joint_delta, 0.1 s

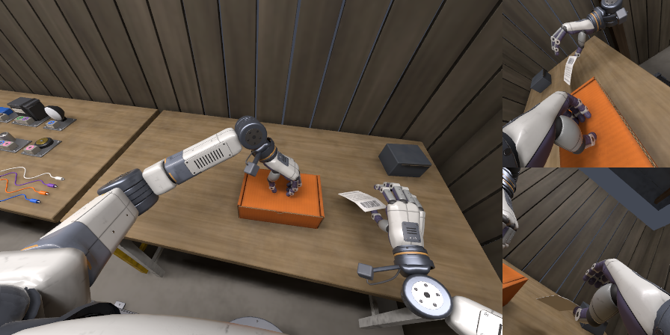R joints 3 73 -51 132 113 61 -63, 471 -270 141, 86 5 -50, 50 3 87, 53, tips 15 13 124, 21 80 125, 4 80 125, -13 81 122, -28 83 109. L joints 55 22 -59 95 77 -76 -29, 494 -19 91, -4 2 -100, -2 100 2, 28, tips 14 -25 124, 21 -69 126, 4 -68 125, -13 -69 122, -28 -71 109. Torso joints 680. Base. Camera 128 13 591, 66 11 -74, 17 -99 0

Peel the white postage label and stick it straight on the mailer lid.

R499501500502500501499501t500500500i500500500m500500500r500500500l500500500 L499509501539496491531501t500500500i500500500m500499500r500500500l500500500 B500500500
